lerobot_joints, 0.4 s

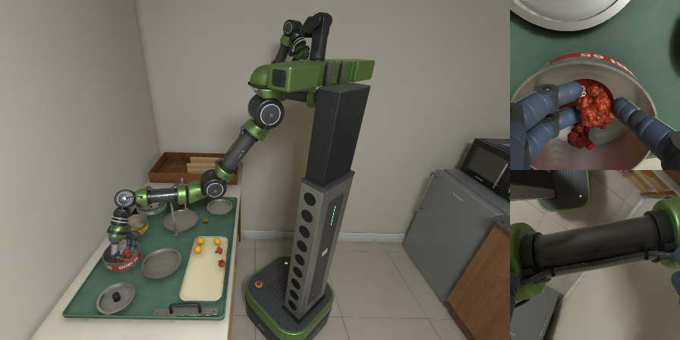R joints -5 80 126 -4 115 2, 276 -196 1514, 0 0 -100, 100 0 0, 126, tips 0 -75 146, 12 74 147, -12 74 147. L joints 65 30 64 -35 -72 -118, 282 793 892, 0 0 -100, -53 85 0, 25, tips 0 22 146, 12 -19 147, -12 -19 147. Torso joints 699. Base. Camera -605 895 1697, 65 -59 -48, -66 -75 3
{"right_j1.pos": -4.9, "right_j2.pos": 79.7, "right_j3.pos": 125.6, "right_j4.pos": -3.5, "right_j5.pos": 114.8, "right_j6.pos": 2.3, "right_grip.pos": 100, "right_thumb_x.pos": 0.0, "right_thumb_y.pos": -74.8, "right_thumb_z.pos": 145.6, "right_index_x.pos": 11.5, "right_index_y.pos": 73.6, "right_index_z.pos": 146.7, "right_middle_x.pos": -11.5, "right_middle_y.pos": 73.6, "right_middle_z.pos": 146.7, "left_j1.pos": 65.1, "left_j2.pos": 29.8, "left_j3.pos": 63.5, "left_j4.pos": -34.5, "left_j5.pos": -72.4, "left_j6.pos": -118.4, "left_grip.pos": 19, "left_thumb_x.pos": 0.0, "left_thumb_y.pos": 22.4, "left_thumb_z.pos": 145.6, "left_index_x.pos": 11.5, "left_index_y.pos": -19.3, "left_index_z.pos": 146.5, "left_middle_x.pos": -11.5, "left_middle_y.pos": -19.2, "left_middle_z.pos": 147.1, "t1.pos": 699.0, "forward.pos": 0.0, "left.pos": 0.0, "turn_left.pos": 0.0}

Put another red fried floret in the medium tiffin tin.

{"right_j1.pos": -4.9, "right_j2.pos": 79.7, "right_j3.pos": 125.6, "right_j4.pos": -3.5, "right_j5.pos": 114.7, "right_j6.pos": 2.3, "right_grip.pos": 100, "right_thumb_x.pos": 0.0, "right_thumb_y.pos": -74.8, "right_thumb_z.pos": 145.6, "right_index_x.pos": 11.5, "right_index_y.pos": 73.6, "right_index_z.pos": 146.8, "right_middle_x.pos": -11.5, "right_middle_y.pos": 73.6, "right_middle_z.pos": 146.8, "left_j1.pos": 65.2, "left_j2.pos": 29.9, "left_j3.pos": 59.4, "left_j4.pos": -35.2, "left_j5.pos": -68.7, "left_j6.pos": -115.8, "left_grip.pos": 8, "left_thumb_x.pos": 0.0, "left_thumb_y.pos": 18.9, "left_thumb_z.pos": 144.7, "left_index_x.pos": 11.5, "left_index_y.pos": -16.7, "left_index_z.pos": 145.8, "left_middle_x.pos": -11.5, "left_middle_y.pos": -15.9, "left_middle_z.pos": 146.3, "t1.pos": 699.0, "forward.pos": 0.0, "left.pos": -0.1, "turn_left.pos": 0.0}
